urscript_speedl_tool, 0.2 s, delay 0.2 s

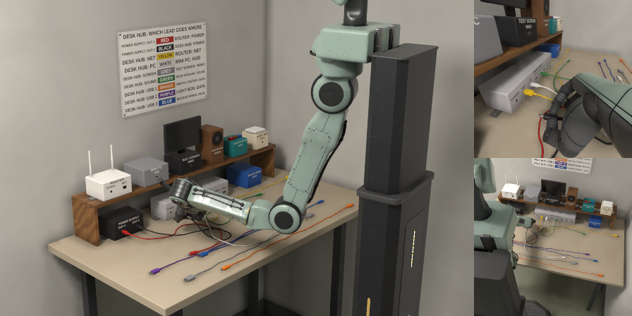R -185 934 2123, -36 84 40, 68 -5 73, 0, tips 23 42 129, 27 66 132, 8 54 75, -14 52 67. Base. Camera 1760, 0 32 95, 100 0 0

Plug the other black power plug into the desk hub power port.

speedl(in_tool([0.072, 0.025, 0.115, -0.05, -0.04, 0.09]), a=5)
rq_move(255)
set_thumb([0.004, 0.021, -0.015])
set_index([0.006, -0.019, -0.016])
set_middle([0.000, 0.000, 0.000])
set_ring([0.000, 0.000, 0.000])
set_base([0.000, 0.000, 0.00])
